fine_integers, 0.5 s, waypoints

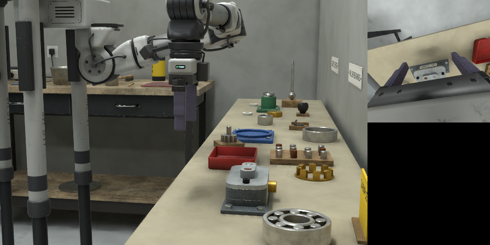R 549 -378 1009, 0 0 -100, 0 100 0, 110. Base. Camera 739 -1409 1167, -18 97 -16, 98 19 0
54903,-37778,100882,-9,-31406,8,11000,0,0,0

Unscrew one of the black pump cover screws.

58210,-36522,99544,7098,-30596,10,7000,46,10,1
